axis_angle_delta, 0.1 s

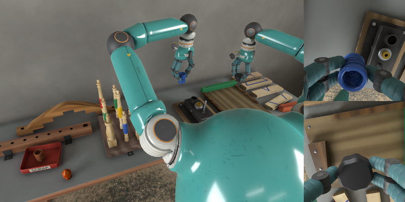R 551 -263 205, 0 0 -100, 99 12 0, 37, tips 0 -28 145, 12 26 146, -12 27 146. L 490 62 266, 0 0 -100, 43 -90 0, 26, tips 0 22 145, 12 -20 146, -12 -22 147. Base. Camera -301 308 742, 79 -10 -61, -13 -99 0

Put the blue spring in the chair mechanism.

right position: 0.0 0.0 0.1; rotation: 0.70 -0.71 -0.10 0.1; gripper: 2.3; thumb: 0.0 2.5 -0.9; index: 0.0 -2.0 -0.6; middle: 0.0 -2.2 -0.7
left position: -1.6 -5.3 -2.6; rotation: -0.05 -0.02 -1.00 5.3; gripper: 1.1; thumb: 0.0 -1.6 -0.6; index: 0.0 1.1 -0.4; middle: 0.0 1.4 -0.4
base: 0.0 0.0 0.0
